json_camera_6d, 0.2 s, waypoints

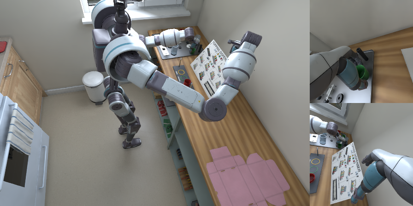R 521 -307 1200, -6 56 82, 34 -77 55, 119, tips 21 -14 152, 30 130 154, 6 130 155. L 376 -523 1742, -7 55 83, -70 57 -44, 58, tips 21 -19 153, 30 -97 155, 5 -97 154. Base. Camera 2012, 7 -56 -83
{"right": {"position": [0.521, -0.307, 1.200], "rotation": [-0.940, -0.310, 0.143, 0.335, -0.766, 0.548], "gripper": 0.119, "thumb": [0.021, -0.014, 0.152], "index": [0.030, 0.130, 0.154], "middle": [0.006, 0.130, 0.155]}, "left": {"position": [0.376, -0.523, 1.742], "rotation": [0.715, 0.607, -0.347, -0.696, 0.570, -0.437], "gripper": 0.058, "thumb": [0.021, -0.019, 0.153], "index": [0.030, -0.097, 0.155], "middle": [0.005, -0.097, 0.154]}, "base": [0.000, 0.000, 0.000]}

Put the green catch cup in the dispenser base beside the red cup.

{"right": {"position": [0.521, -0.307, 1.200], "rotation": [-0.940, -0.309, 0.143, 0.335, -0.766, 0.548], "gripper": 0.119, "thumb": [0.021, -0.014, 0.152], "index": [0.030, 0.130, 0.154], "middle": [0.006, 0.130, 0.155]}, "left": {"position": [0.376, -0.523, 1.742], "rotation": [0.715, 0.607, -0.347, -0.696, 0.570, -0.437], "gripper": 0.050, "thumb": [0.021, -0.022, 0.153], "index": [0.030, -0.092, 0.155], "middle": [0.005, -0.092, 0.154]}, "base": [0.000, 0.000, 0.000]}
